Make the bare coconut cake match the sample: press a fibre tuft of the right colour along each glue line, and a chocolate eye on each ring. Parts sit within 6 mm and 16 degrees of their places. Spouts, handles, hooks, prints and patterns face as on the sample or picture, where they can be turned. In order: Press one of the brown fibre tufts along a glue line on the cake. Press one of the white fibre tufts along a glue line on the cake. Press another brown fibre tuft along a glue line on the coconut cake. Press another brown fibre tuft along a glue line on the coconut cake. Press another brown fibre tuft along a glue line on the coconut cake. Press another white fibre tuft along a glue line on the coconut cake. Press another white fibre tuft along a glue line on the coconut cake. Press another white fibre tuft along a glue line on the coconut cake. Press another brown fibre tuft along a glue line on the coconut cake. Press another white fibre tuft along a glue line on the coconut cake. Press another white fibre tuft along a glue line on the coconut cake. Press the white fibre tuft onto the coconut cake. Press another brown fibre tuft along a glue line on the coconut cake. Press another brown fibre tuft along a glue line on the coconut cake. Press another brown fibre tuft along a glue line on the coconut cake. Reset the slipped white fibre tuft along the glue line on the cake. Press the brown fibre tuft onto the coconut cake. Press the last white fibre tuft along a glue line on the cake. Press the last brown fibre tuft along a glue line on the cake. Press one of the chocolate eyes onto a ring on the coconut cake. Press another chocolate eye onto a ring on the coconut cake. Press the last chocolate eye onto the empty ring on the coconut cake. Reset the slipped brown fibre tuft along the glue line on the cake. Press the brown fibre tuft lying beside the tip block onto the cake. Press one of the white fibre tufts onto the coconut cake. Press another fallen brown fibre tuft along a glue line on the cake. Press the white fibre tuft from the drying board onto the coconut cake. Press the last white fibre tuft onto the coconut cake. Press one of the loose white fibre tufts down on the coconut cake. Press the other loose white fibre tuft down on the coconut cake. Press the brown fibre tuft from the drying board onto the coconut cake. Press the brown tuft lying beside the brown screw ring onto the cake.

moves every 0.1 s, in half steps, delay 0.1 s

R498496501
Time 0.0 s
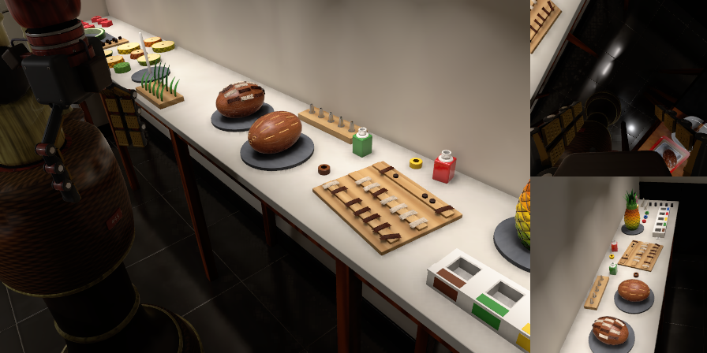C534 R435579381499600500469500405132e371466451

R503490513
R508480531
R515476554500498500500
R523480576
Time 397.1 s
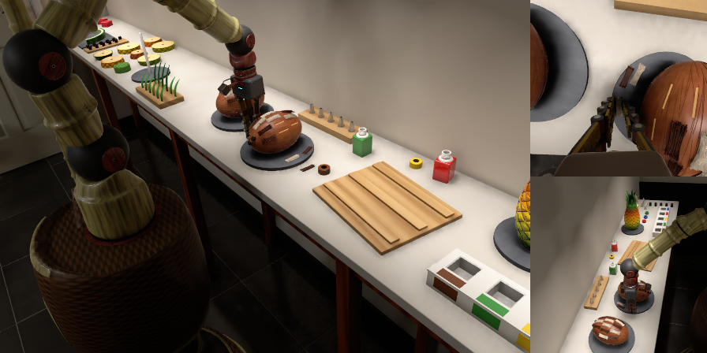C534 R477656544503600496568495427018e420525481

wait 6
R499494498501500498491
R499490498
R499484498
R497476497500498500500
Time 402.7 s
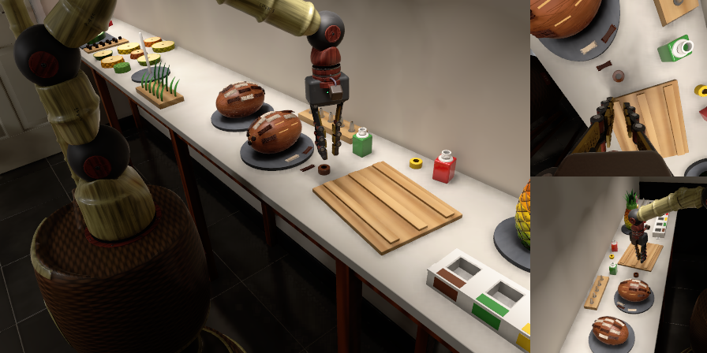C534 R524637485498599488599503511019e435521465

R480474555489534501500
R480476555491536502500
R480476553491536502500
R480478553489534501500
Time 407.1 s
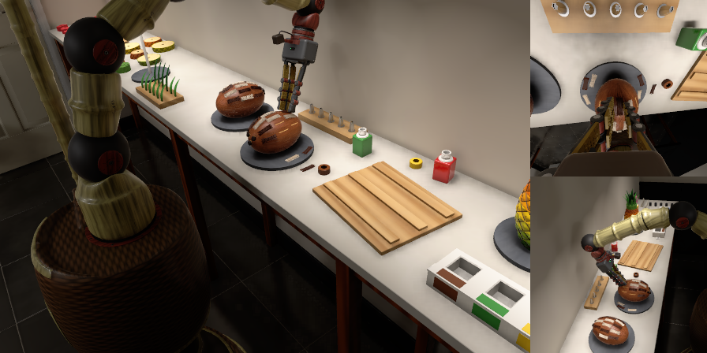C534 R504632536471589464561488422019e448533497

R499498496500500500490
hold
R501496498
R501492498
R502488501
R501484502
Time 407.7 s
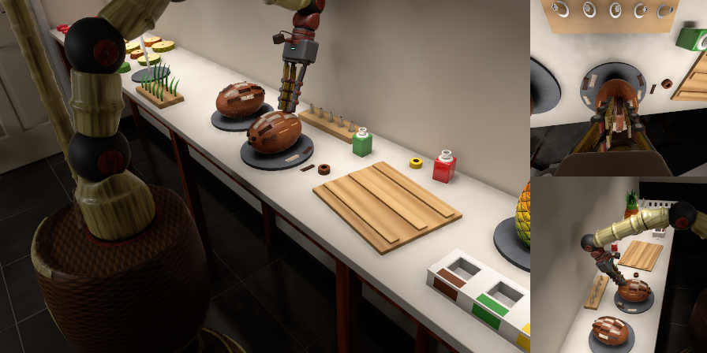C534 R504632536471589464561488422013e448533497

hold
hold
hold
hold
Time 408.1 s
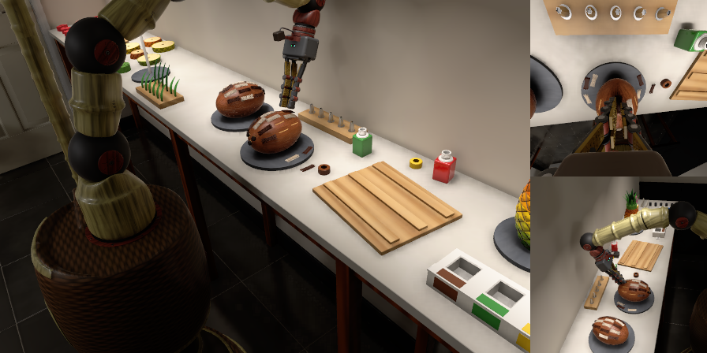C534 R504630537471589464561488422008e448533497

hold
R499494498
hold
hold
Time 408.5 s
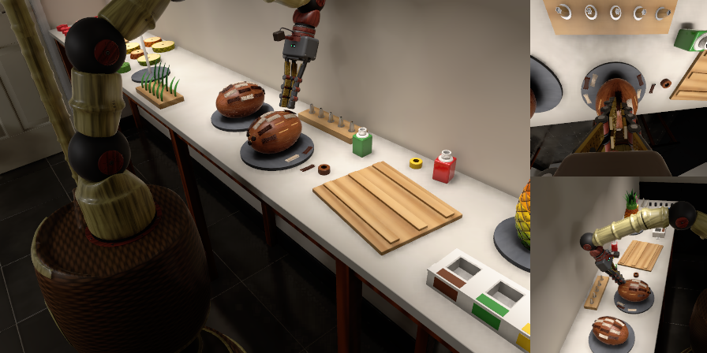C534 R504630537471589464561488422008e448533497

hold
hold
hold
hold
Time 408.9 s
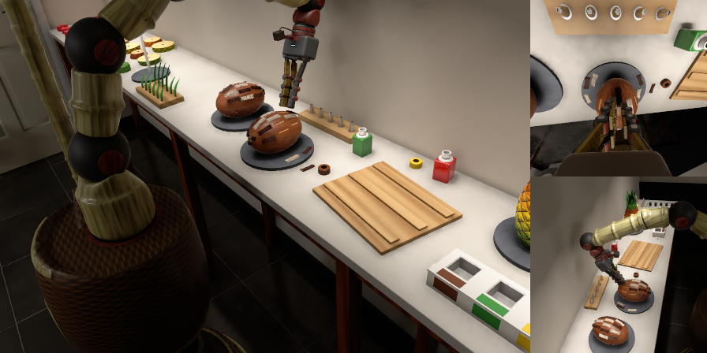C534 R504630537471589464561488422008e448533497

hold
hold
hold
hold
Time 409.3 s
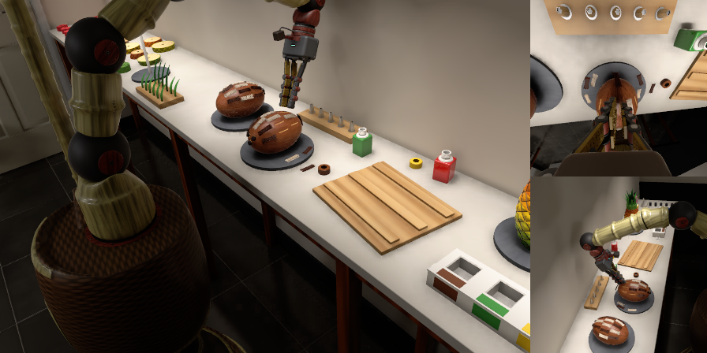C534 R504630537471589464561488422008e448533497

hold
hold
R513488507505500495511
R528486520511498490500
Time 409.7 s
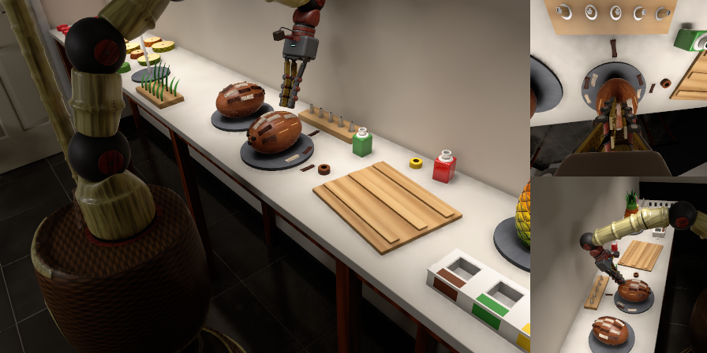C534 R504630537472589464561488422008e448533497

R539506525518498486500
R543536526523500481500
R540554521528500478500
R537560518528498478500
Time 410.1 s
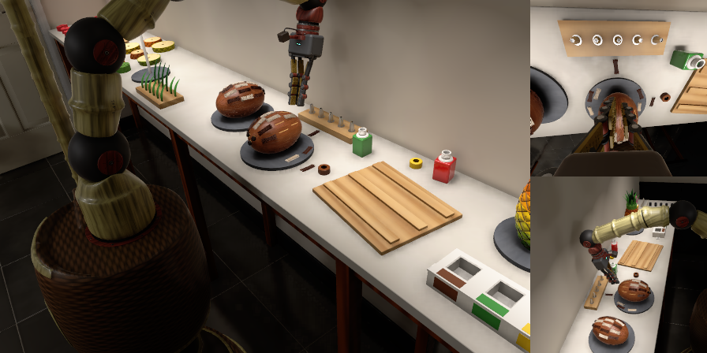C534 R513634543482596477560492421017e448533495

R531564514528498478500
R528562513526500480500
R518552509519500484500
R512538503513500491500
